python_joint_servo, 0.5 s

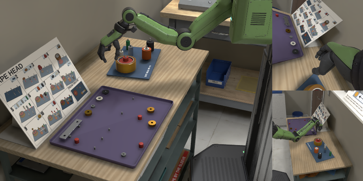R joints 45 -14 76 -86 -16, 671 -13 126, -1 0 -100, 92 38 -1, 39, tips 15 20 125, 24 74 126, 7 74 126, -10 40 66. Torso joints 687. Base. Camera 389 1500 918, 9 -84 -54, -100 -10 -2
arm.servo_j([0.790, -0.236, 1.325, -1.508, -0.276])
arm.gripper.move(0.039)
arm.move_thumb(0.015, 0.020, 0.125)
arm.move_index(0.024, 0.074, 0.126)
arm.move_middle(0.007, 0.074, 0.126)
arm.move_ring(-0.010, 0.040, 0.066)
torso.move(0.687)
base.move(0.000, 0.000, 0.000)

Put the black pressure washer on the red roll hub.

arm.servo_j([0.860, -0.263, 1.163, -1.420, -0.284])
arm.move_index(0.024, 0.075, 0.126)
